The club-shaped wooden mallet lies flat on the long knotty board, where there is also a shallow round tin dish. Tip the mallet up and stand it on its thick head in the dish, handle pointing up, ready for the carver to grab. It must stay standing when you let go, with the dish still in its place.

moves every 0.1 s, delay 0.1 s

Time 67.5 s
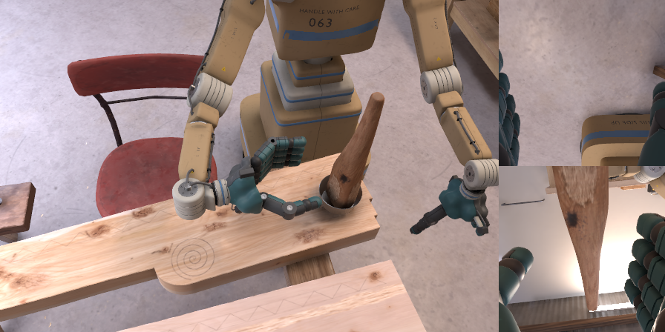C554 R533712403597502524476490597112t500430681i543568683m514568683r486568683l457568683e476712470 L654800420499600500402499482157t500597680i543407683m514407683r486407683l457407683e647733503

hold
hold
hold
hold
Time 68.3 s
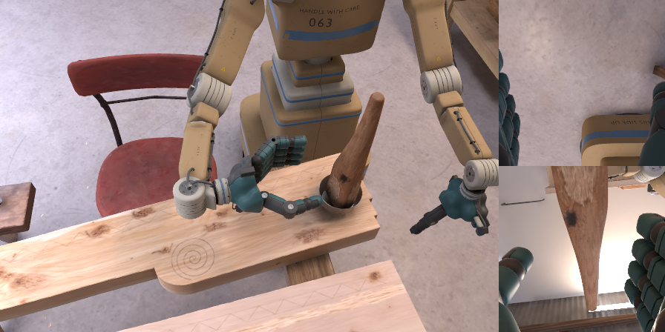C554 R534712403597502524476490597112t500430681i543568683m514568683r486568683l457568683e476712471 L654800420499600500402499482157t500597680i543407683m514407683r486407683l457407683e647733503

hold
hold
hold
hold
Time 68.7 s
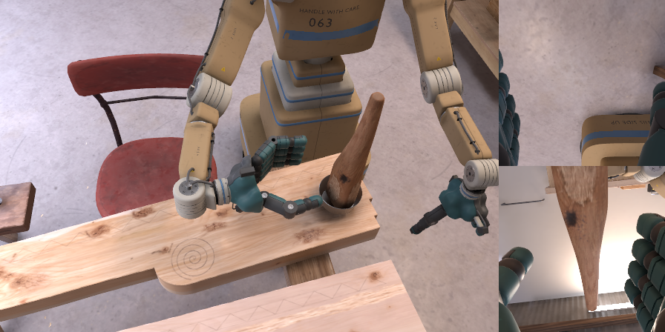C554 R534712403597502524476490597112t500430681i543568683m514568683r486568683l457568683e476712471 L654800420499600500402499482157t500597680i543407683m514407683r486407683l457407683e647733503

done
